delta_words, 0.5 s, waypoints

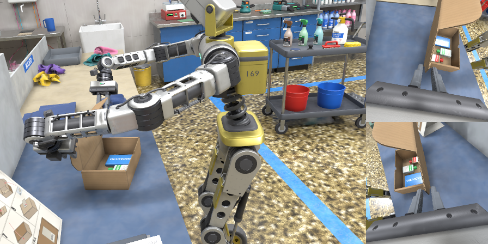R -368 518 1272, -3 74 -67, -100 1 6, 22. L -391 518 900, 5 74 67, 100 0 -6, 22. Base. Camera 703, -2 42 91, 100 5 0

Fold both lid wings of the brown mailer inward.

R left 1 down 17 near 17 tipaway 0 close 8 L right 2 down 17 away 16 tipaway 0 close 8 B500500500
